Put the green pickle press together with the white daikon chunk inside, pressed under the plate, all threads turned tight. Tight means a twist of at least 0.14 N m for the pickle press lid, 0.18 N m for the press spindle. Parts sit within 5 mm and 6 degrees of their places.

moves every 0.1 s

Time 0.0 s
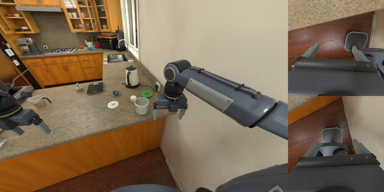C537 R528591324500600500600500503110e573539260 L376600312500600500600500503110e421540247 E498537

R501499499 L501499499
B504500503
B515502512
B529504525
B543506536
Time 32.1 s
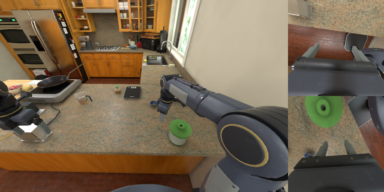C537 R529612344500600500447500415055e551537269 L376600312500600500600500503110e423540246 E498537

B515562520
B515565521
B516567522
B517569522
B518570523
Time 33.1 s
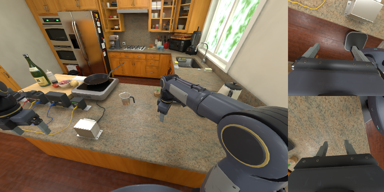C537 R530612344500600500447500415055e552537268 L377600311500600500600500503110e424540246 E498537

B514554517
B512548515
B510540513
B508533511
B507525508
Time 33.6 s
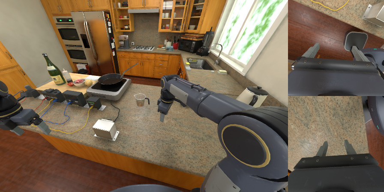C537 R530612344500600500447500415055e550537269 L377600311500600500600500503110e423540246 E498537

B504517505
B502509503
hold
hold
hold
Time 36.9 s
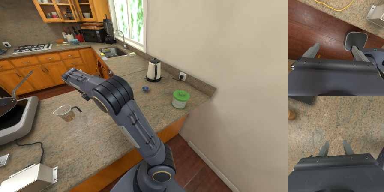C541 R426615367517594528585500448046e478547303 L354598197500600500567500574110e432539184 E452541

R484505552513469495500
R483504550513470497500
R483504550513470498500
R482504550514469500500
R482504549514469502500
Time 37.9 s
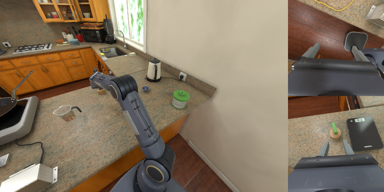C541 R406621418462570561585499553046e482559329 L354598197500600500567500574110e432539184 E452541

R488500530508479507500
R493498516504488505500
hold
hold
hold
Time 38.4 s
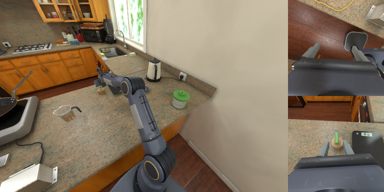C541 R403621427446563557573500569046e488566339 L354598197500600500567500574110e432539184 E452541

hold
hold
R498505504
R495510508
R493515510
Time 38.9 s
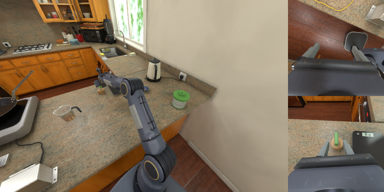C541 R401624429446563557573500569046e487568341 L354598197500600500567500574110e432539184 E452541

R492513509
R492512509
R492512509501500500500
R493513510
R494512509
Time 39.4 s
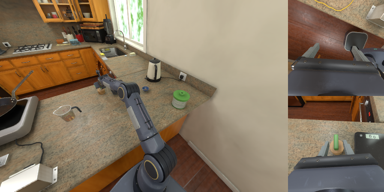C541 R397632434447562557573500569046e482578345 L354598197500600500567500574110e432539184 E452541

R497508505
R499502501
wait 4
R501499499500500500460
R501499499500500500460
R501499499500500500460
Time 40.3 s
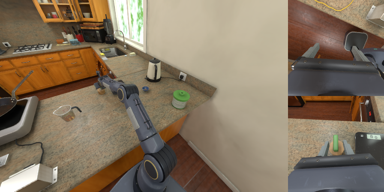C541 R396633435447562557573500569046e480581346 L354598197500600500567500574110e432539183 E452541

hold
R501499500500500500465
hold
hold
R501499499
R501494499
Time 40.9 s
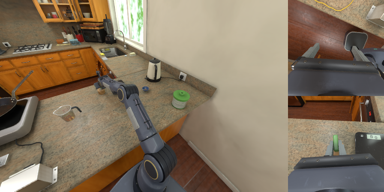C541 R396633435447563557573500569015e480581346 L354598197500600500567500574110e432539183 E452541

R501485499
R501477499
R501475499
R504476499
R510479498
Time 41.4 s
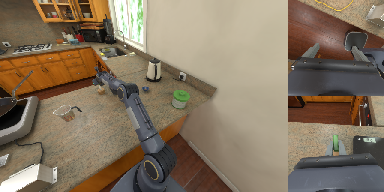C541 R396623435447563557573500569015e481578344 L354598197500600500567500574110e432539183 E452541

R521483495500502501500
R535486492500503501500
R546486490500503500500
R551487490500504499500
R550490489499504500500
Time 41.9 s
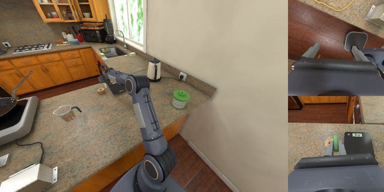C541 R414616431449562560576500565015e495562339 L354598197500600500567500574110e431539184 E452541

R550491489500504500500
R551491489500504500500
R551491488500504500500
R552491488499504500500
R552491489499504500500
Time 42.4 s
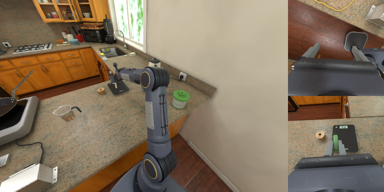C541 R438612426453562563580500560015e513549329 L354598197500600500567500574110e431539184 E452541

R551491489500504499500
R551492488500504499500
R552492488500504500500
R551492489500504500500
R551493489500504500500
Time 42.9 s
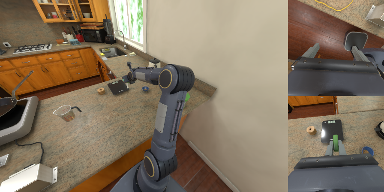C541 R467607420458562567585500553015e528543317 L354598197500600500567500574110e431539184 E452541

R552493488500504500500
R551492488500504500500
R550492489499504500500
R552493489499504500500
R551494488500504500500
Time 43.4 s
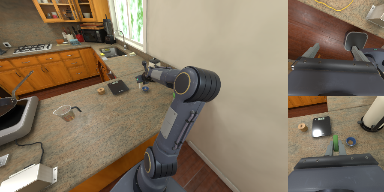C541 R494604414463562569588500547015e536539303 L354598197500600500567500574110e431539184 E452541

R552493488500504500500
R553493488500504500500
R551493489500504500500
R552494489500505499500
R550494489500504499500
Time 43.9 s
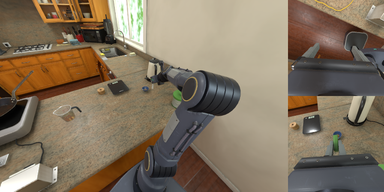C541 R521600408469562572592500540015e538537292 L354598197500600500567500574110e431539184 E452541

R552495488500504500500
R552494488500504500500
R553494488500504500500
R552494488500505500500
R553495488500505500500
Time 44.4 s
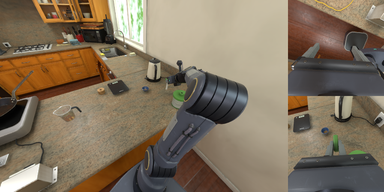C541 R548598402474562574594500533015e537536288 L354598197500600500567500574110e431539184 E452541

R551496489500504500500
R551497489500504500500
R546499490500504500500
R537501492500503500500
R524502494500502500500
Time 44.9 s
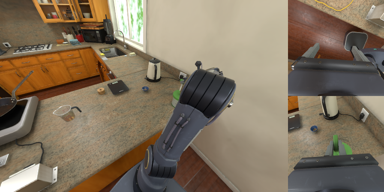C541 R572597396479562575596500527015e536537295 L354598197500600500567500574110e431539184 E452541

R511501497
hold
hold
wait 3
R499500499
hold
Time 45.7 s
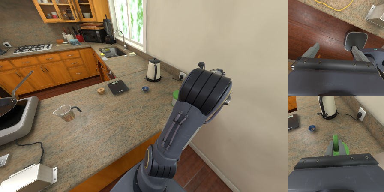C541 R575597395480562576597500526015e536537296 L354598197500600500567500574110e431539184 E452541

hold
hold
R501506501
R502512502
R502516501
R501515500
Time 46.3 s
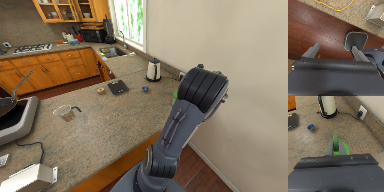C541 R575600396480562576597500526015e536538298 L354598197500600500567500574110e431539184 E452541

R500516499
R500515500500500500540
R500510500500500500540
R500503500500500500540
R500500499500500500540
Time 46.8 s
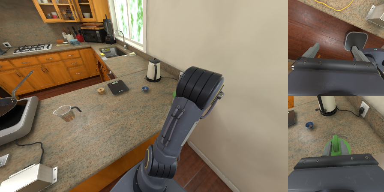C541 R575607396480562575597500526034e537539301 L354598197500600500567500574110e431539184 E452541

R500499499500500500535
hold
hold
hold
hold
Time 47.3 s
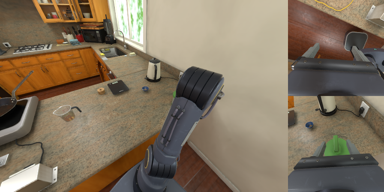C541 R575607396480563575597500526069e537539301 L354598197500600500567500574110e431539184 E452541

hold
R500500500499500499500
R500501499488500497500
R500501499477500494500
R501502499471500492500
R501503499469500492500
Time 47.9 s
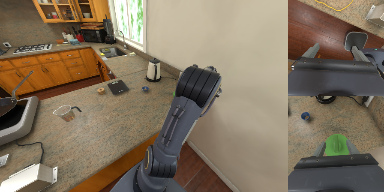C541 R575608396485581556597500526069e536539304 L354598197500600500567500574110e431539184 E452541

R502504498468501491500
R501503498468501491500
R501503497470500492500
R500502498474500493500
R500501498484500496500
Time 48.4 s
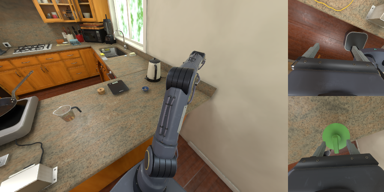C541 R575609395499600505597500525069e534549326 L354598197500600500567500574110e431539184 E452541

hold
hold
hold
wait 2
R501500499500500500460
R501499499500500500460
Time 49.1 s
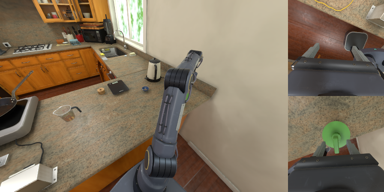C541 R575610395500600500597500525069e534551329 L354598197500600500567500574110e431539184 E452541

R501499499500500500460
hold
R500500499500500500460
R500500499500500500460
R500499499500500500469
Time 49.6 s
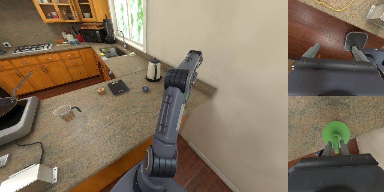C541 R575610395500600500597500525029e534551329 L354598197500600500567500574110e431539184 E452541

hold
hold
hold
R500500499500511500500
R500501499500531500500
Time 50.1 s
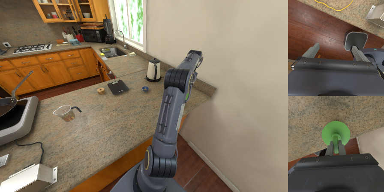C541 R575610395500600499598500520015e533551329 L354598197500600500567500574110e431539184 E452541

R500501499500547500500
R500502499500552500500
R500503499500552500500
R500503499500553500500
R500504499500553500500
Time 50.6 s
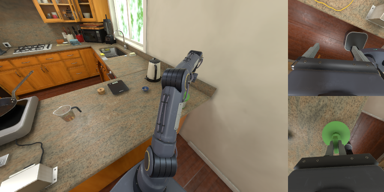C541 R575610395500600500577500437015e531552331 L354598197500600500567500574110e431539184 E452541

R500505499500553500500
R500505500500552500500
R500505500500553500500
R500505500500553500500
R500505500500552500500
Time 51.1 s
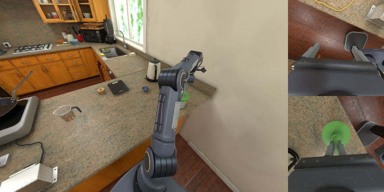C541 R575610395500600500492500400015e529553333 L354598197500600500567500574110e431539184 E452541

R500505500500552500500
R500505500500552500500
R500505500500553500500
R500504500500552500500
R500503500500553500500
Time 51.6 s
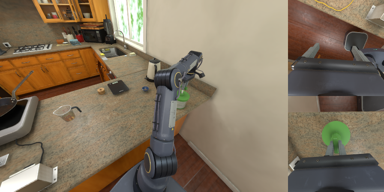C541 R575611395500600500415500448015e525554335 L354598197500600500567500574110e431539184 E452541

R500502500500552500500
R500501500500552500500
R500500500500553500500
R500500500500542500540
R500500500500521500540
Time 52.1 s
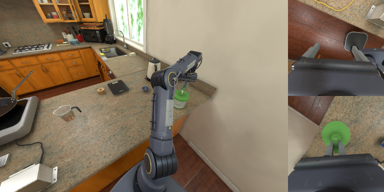C541 R575611395500600500404500529015e522557338 L354598197500600500567500574110e431539184 E452541

R501499499500505500540
R501499499500500500540
R501500499500500500540
R500500499500500500527
hold
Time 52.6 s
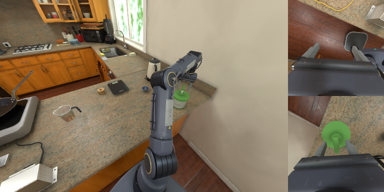C541 R575611395500600500408500538069e522557338 L354598197500600500567500574110e431539184 E452541

hold
R501499498500487500500
R501499499500465500500
R501499499500449500500e506496495
R500499499500444500500
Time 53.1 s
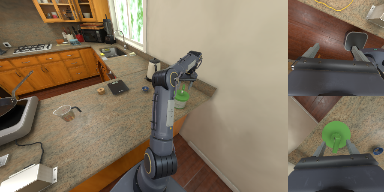C541 R575611395500600500400500497068e523556337 L354598197500600500567500574110e431539184 E452541

R500499499500442500500
R501499499500442501500
R501499499500442501500
R501500498500442500500
R500500498500443500500
